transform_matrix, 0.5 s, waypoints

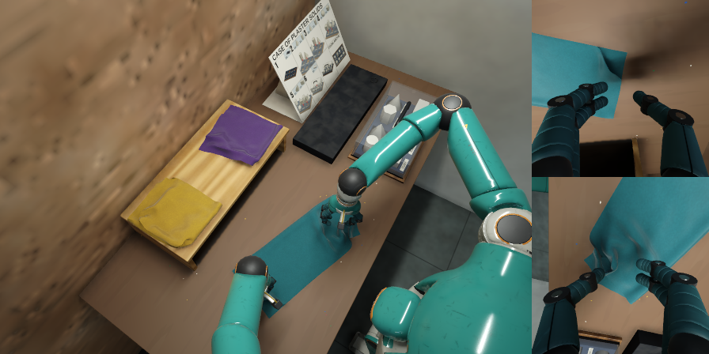R 376 -217 82, 0 2 -100, 93 36 1, 43, tips 0 -31 145, 12 30 147, -12 30 146. L 459 113 102, 1 0 -100, 16 99 0, 35, tips 0 27 145, 12 -25 146, -12 -25 147. Base. Camera 285 267 1121, 31 -41 -86, -83 -55 -4
right matrix: -0.360 0.933 -0.002 0.376 0.933 0.360 0.021 -0.217 0.021 0.005 -1.000 0.082; gripper: 0.043; thumb: 0.000 -0.031 0.145; index: 0.012 0.030 0.147; middle: -0.012 0.030 0.146
left matrix: -0.987 0.161 0.006 0.459 0.161 0.987 -0.002 0.113 -0.007 -0.001 -1.000 0.102; gripper: 0.035; thumb: 0.000 0.027 0.145; index: 0.012 -0.025 0.146; middle: -0.012 -0.025 0.147
base: 0.000 0.000 0.000

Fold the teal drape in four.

right matrix: -0.279 0.960 -0.003 0.378 0.960 0.279 0.020 -0.215 0.020 0.003 -1.000 0.093; gripper: 0.044
left matrix: -0.987 0.161 0.006 0.459 0.161 0.987 -0.002 0.113 -0.006 -0.001 -1.000 0.101; index: 0.012 -0.026 0.147; middle: -0.012 -0.026 0.146
